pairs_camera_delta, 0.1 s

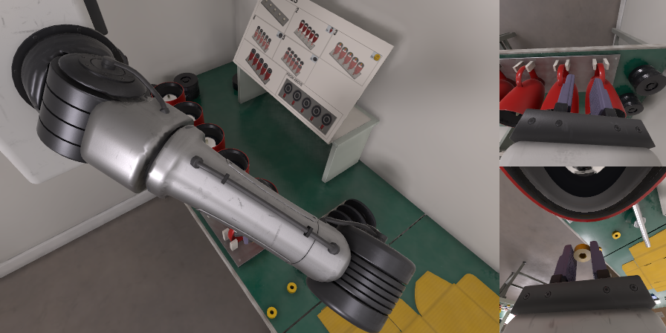R 8 181 810, 0 63 78, 100 -7 6, 26. L -411 -197 1049, 0 63 78, -39 -72 58, 28. Base. Camera 1691, 0 -63 -78

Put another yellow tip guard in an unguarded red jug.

R: position x=-18 y=-57 z=-4 rotation rx=-0.1 ry=-0.1 rz=+0.1 grip=-26 | L: position x=+0 y=+0 z=+0
